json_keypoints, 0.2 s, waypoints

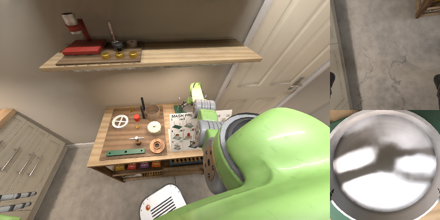R 580 -552 911, 8 -6 -100, -63 -78 -1, 126, tips 19 -77 144, 18 77 144, -18 75 145, -18 -75 145. L 422 538 1077, 27 6 -96, -49 -85 -19, 126, tips 18 74 147, 18 -74 147, -18 -74 147, -18 74 147. Base. Head -28 50. Camera 103 -37 1675, 57 -30 -77, -47 -88 0
{"right": {"points": [570.8, -544.7, 1030.5, 626.1, -494.5, 911.5, 534.7, -608.5, 910.6], "thumb": [18.8, -77.4, 143.7], "index": [18.4, 76.8, 144.1], "middle": [-18.4, 75.1, 144.7], "ring": [-18.4, -75.3, 144.6]}, "left": {"points": [389.6, 530.1, 1192.1, 386.2, 475.6, 1062.6, 457.3, 600.1, 1090.9], "thumb": [18.4, 74.0, 146.6], "index": [18.4, -74.1, 146.5], "middle": [-18.4, -74.1, 146.5], "ring": [-18.4, 74.1, 146.5]}, "base": [0.0, 0.0, 0.000], "head": [-0.488, 0.871]}

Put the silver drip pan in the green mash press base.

{"right": {"points": [570.6, -544.7, 1025.0, 625.1, -495.7, 906.1, 535.6, -607.5, 905.2], "thumb": [17.7, -40.5, 150.7], "index": [20.4, 23.8, 150.1], "middle": [-16.4, 27.1, 150.7], "ring": [-16.4, -23.3, 150.6]}, "left": {"points": [389.3, 530.6, 1191.9, 386.1, 476.0, 1062.5, 457.2, 600.5, 1090.6]}, "base": [0.1, 0.0, 0.000], "head": [-0.485, 0.871]}
